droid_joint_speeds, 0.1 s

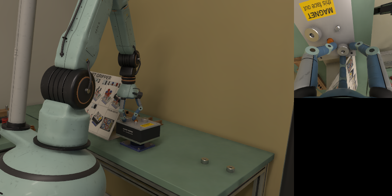R joints -20 13 127 -6 32 -113, 336 129 124, 1 0 -100, -74 67 -1, 35, tips 0 -26 147, 22 13 147, -22 12 147. Torso joints 268. Base. Camera -478 -728 472, 72 66 -22, 68 -73 5

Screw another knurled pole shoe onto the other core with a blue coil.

[-0.02, 0.02, -0.03, -0.05, 0.05, -0.40, 0.75, 0.000, 0.000, 0.000, 0.000, 0.000, 0.000, 0.000, 0.000, 0.000, 0.000, 0.000, 0.000, 0.00]
